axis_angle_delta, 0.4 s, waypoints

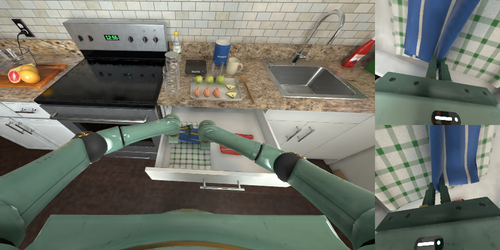R 475 -87 58, 27 -2 -96, 96 -2 27, 12. L 509 68 57, 27 -1 -96, -96 2 -27, 7. Base. Head 0 52. Camera 119 0 682, 62 0 -79, 0 -100 0

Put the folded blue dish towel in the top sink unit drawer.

right position: -0.2 0.0 0.0; rotation: -0.03 1.00 0.01 0.8; gripper: 2.2
left position: -0.2 0.1 0.0; rotation: 0.25 0.97 -0.01 0.9; gripper: 1.7
